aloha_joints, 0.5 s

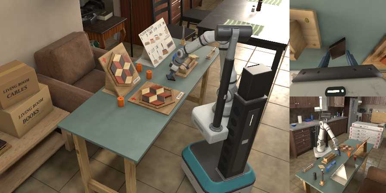R joints -28 8 126 16 27 -34, 454 242 27, 24 27 -93, -75 66 0, 51. Torso joints 302. Base. Camera -1179 1068 1179, 75 -28 -60, -35 -93 0
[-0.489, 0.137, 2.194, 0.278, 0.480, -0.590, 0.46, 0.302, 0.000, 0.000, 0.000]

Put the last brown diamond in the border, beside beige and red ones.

[-0.500, 0.102, 2.177, 0.246, 0.529, -0.546, 0.37, 0.303, 0.000, 0.000, 0.000]
